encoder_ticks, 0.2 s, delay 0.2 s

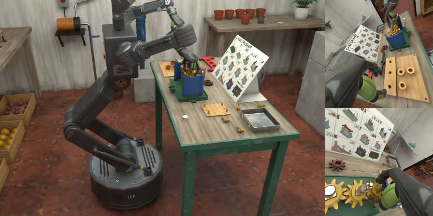R joints -60 147 69 130 78 -95 129, 396 -146 951, 0 -1 -100, 81 -58 0, 47, tips 15 16 124, 24 78 125, 6 78 126, -10 40 65, -22 40 59. L joints 113 75 -96 95 122 -77 -40, 439 339 1020, -1 0 -100, -47 88 0, 45, tips 15 -17 124, 24 -77 125, 6 -77 125, -10 -40 66, -21 -39 60. Torso joints 341. Base. Camera -100 -1620 1615, 19 84 -50, 98 -22 0
1366,3718,2838,3532,2938,962,3514,47,15,16,124,24,78,125,6,78,126,-10,40,65,-22,40,59,3336,2901,952,3134,3433,1167,1592,45,15,-17,124,24,-77,125,6,-77,125,-10,-40,66,-21,-39,60,341,0,0,2048

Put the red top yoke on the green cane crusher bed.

1446,3671,2877,3523,3001,969,3384,46,15,17,124,24,78,125,6,77,126,-10,40,66,-21,39,60,3379,2864,989,3095,3421,1120,1680,64,15,-7,124,24,-86,125,6,-86,125,-10,-40,66,-21,-39,60,341,0,0,2048
